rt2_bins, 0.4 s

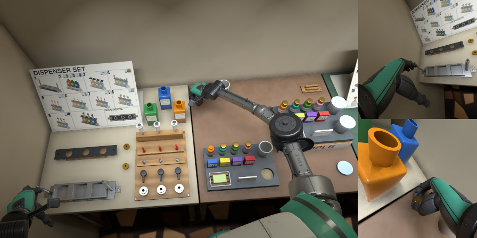R 694 -338 16, 0 0 -100, 100 0 0, 13, tips 16 33 123, 23 58 124, 5 63 126, -10 40 61, -21 40 55. L 533 357 241, 1 0 -100, -100 0 -1, 96, tips 15 12 123, 21 -106 124, 4 -106 125, -13 -107 122, -28 -104 102. Base. Camera 133 65 1056, 44 -24 -87, -55 -83 -6

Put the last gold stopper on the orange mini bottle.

0 127 128 135 128 128 128 255 128 126 129 128 129 128 128 129 129 128 128 126 128 128 127 128 128 128 128 128 128 0 128 128 128 128 128 128 128 128 128 128 128 128 128 128 128 128 128 128
